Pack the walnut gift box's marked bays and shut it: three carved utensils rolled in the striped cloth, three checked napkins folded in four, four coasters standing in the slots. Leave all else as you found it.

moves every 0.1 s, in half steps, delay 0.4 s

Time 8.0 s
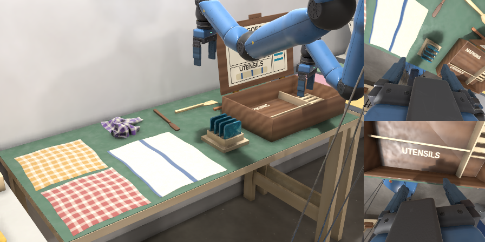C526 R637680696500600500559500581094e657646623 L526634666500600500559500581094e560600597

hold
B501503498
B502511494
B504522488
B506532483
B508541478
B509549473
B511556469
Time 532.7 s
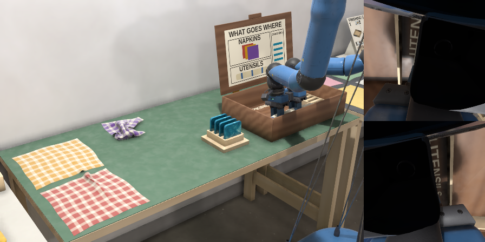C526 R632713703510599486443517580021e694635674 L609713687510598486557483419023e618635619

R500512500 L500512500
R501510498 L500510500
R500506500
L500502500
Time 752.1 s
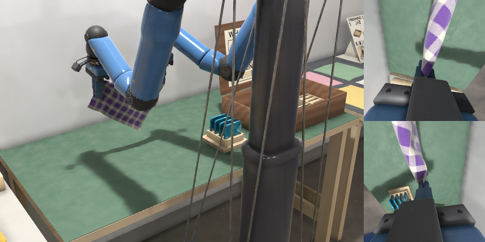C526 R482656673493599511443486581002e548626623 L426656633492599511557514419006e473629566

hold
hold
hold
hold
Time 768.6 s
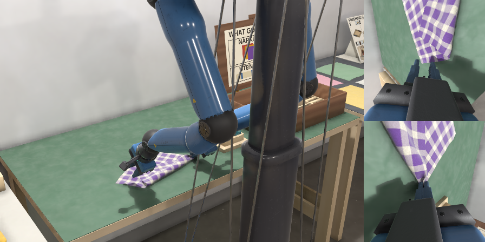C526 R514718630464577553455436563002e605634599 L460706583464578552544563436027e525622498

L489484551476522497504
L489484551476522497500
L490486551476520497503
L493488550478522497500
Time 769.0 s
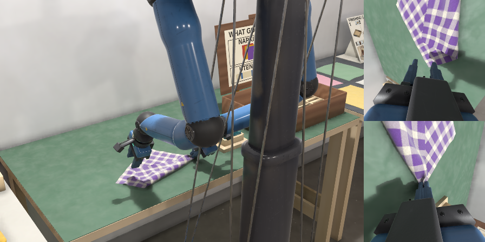C526 R514718630464577553455436563002e605634599 L459701592472586543534551421035e517626501

L497494551478524497500
L506502554480524496500
L514508557483526495500
L518512558485528493500
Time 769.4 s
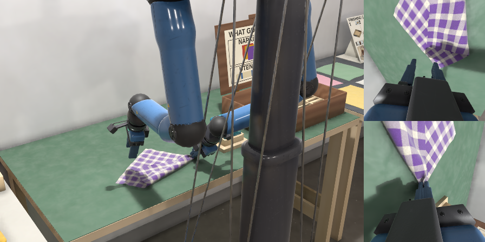C526 R514718630464577553455436563002e605634599 L456698604480593530521534408042e506633514

L520514558485528493500
L520514556485528495500
L520514556485528495500
L520514556485526493500
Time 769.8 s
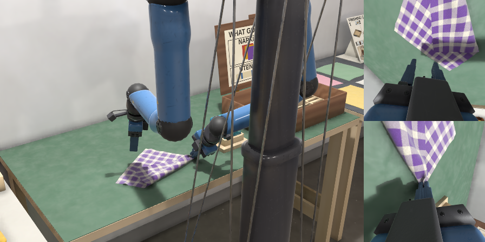C526 R514718630464577553455436563002e605634599 L458699616488597520503520402042e497636529

L518514556487526494500
L518512551489524495500
L514510542489522495500
L510506530492516498500
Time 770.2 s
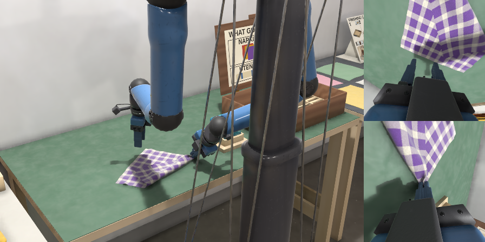C526 R514718630464577553455436563002e605634599 L463703629495599510482509402042e491636545

L507504519496508499500
hold
hold
L501500498500500500500
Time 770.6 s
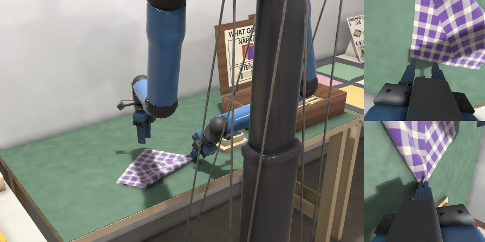C526 R514718630464577553455436563002e605634599 L466705639500600501465501406042e487633561

hold
hold
L499502502
L499506502
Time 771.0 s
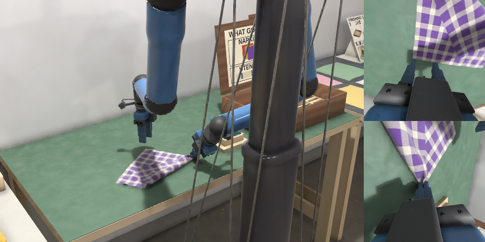C526 R514718630464577553455436563002e605634599 L467706641500600500463500407042e487632565

L499514502
L499520502
L499524502
L499526504
L501528504
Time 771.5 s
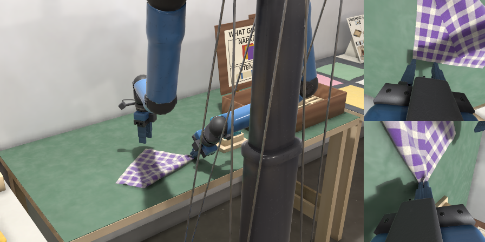C526 R514718630464577553455436563002e605634599 L467707641500600500463500407042e487632565

L501528504
L499528502
L499528502
L500526500
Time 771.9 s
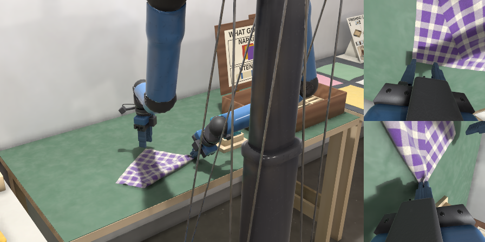C526 R514718630464577553455436563002e605634599 L467712641500600500463500407042e486631567

L500522500
L500514500
L500508500
L500504500
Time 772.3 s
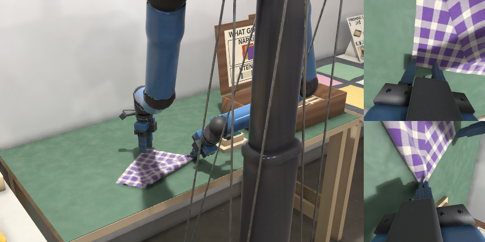C526 R514718630464577553455436563002e605634599 L467719642500600500463500407042e485630571

hold
hold
L499502497498500499495
L499502496
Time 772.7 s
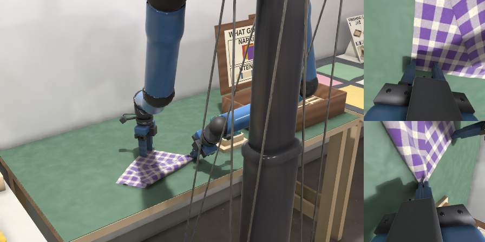C526 R514718630464577553455436563002e605633599 L467722642500600500463500407042e485629572

L500502494500500500494
L498502493
L498502493500500500494
L498502493
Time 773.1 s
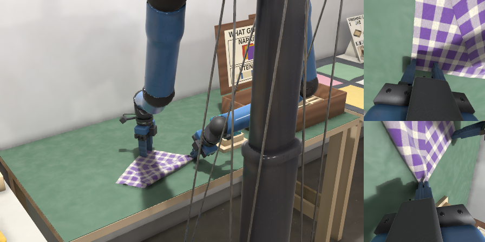C526 R514718630464577553455436563002e605634599 L467722642500600500463500407042e485629573

L498502493498500499494
L498502493
L498502493500500500494
L498502493
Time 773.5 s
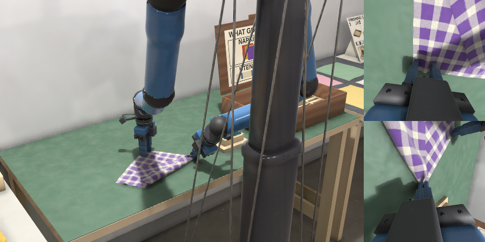C526 R514718630464577553455436563002e605634599 L466722642500600500463500407032e485629571

L498502493500500500494
L499502491
L497502491498500499495
L498502493
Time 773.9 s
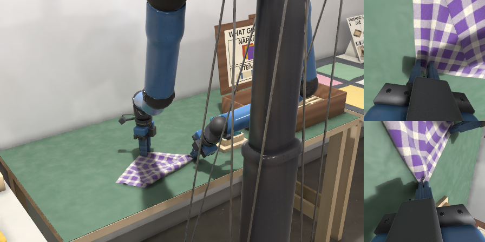C526 R514718630464577553455436563002e605634599 L466722640500600500463500407020e485630570

L499502496500500500497
hold
L499502497500500500497
hold
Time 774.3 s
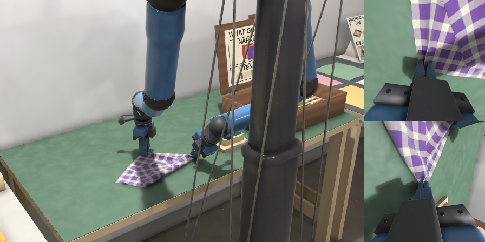C526 R514718630464577553455436563002e605634599 L465722639500600500463500407009e485630569

L500502500
L500502500500500500504
hold
hold
